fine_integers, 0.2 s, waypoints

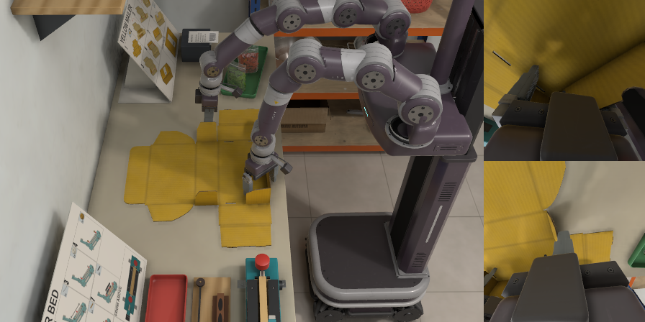R 611 -104 73, 8 0 -100, 2 -100 0, 0. L 450 134 13, 2 2 -100, -75 -66 -3, 94. Base. Camera 532 1272 1344, -2 -68 -73, -100 2 0
61109,-10432,7335,-31362,-268,-1254,0,45039,13390,1342,-28381,12913,-149,9384,0,0,0

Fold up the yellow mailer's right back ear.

61100,-6934,6249,-31327,-276,-1192,4,44925,13365,326,-28611,13018,97,9367,-8,4,-1
